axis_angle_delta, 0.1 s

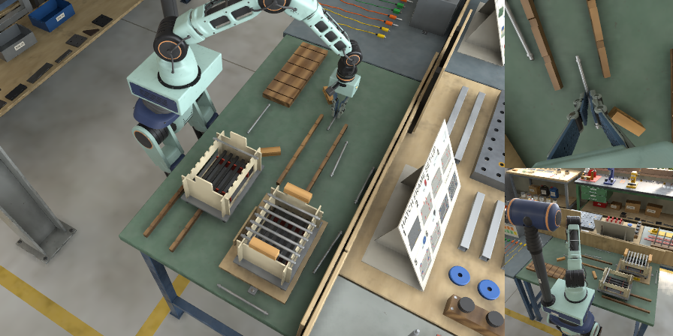R 531 281 22, 1 0 -100, -100 0 -1, 7. Base. Camera 797 -844 1231, -28 50 -82, 87 49 0

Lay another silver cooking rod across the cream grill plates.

position: 0.0 0.0 0.9; rotation: 0.52 -0.82 0.23 0.1; gripper: 0.0
base: 0.0 0.0 0.0
